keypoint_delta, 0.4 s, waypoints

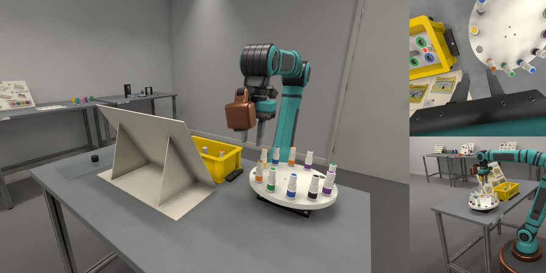R 141 203 588, -1 100 1, 80 1 -60, 36. Camera 386, 0 31 95, 100 0 0

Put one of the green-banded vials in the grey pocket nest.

R542526418502500499502499499
